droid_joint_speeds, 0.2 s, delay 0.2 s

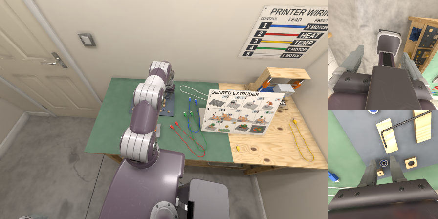R joints 92 67 22 53 0 38 3, 42 -692 889, 0 0 -100, 100 -8 0, 33. L joints -7 4 46 97 0 33 7, 387 145 1073, 0 0 -100, 0 -100 0, 94. Torso joints 848. Base. Head -79 58. Camera -47 -70 1709, 10 -52 -85, -98 -18 0

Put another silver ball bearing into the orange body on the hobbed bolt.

[0.00, 0.07, -0.02, -0.06, 0.00, 0.01, 0.00, 0.65, 0.00, 0.00, 0.00, 0.00, 0.00, 0.00, 0.00, 0.00, 0.000, 0.000, 0.000, 0.00, 0.00, 0.00]
